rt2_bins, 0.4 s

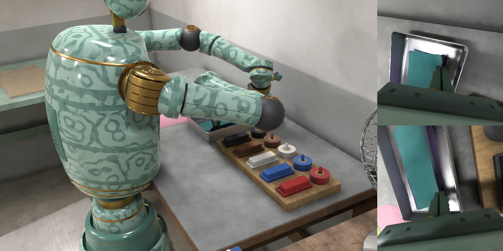R 400 18 38, 26 29 -92, -1 -95 -31, 2. L 584 20 37, 17 30 -94, 0 -95 -31, 2. Base. Camera -165 -1110 689, 34 83 -45, 91 -41 -8

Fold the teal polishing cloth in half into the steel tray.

0 128 127 126 130 128 130 252 128 127 126 129 128 128 253 128 128 128
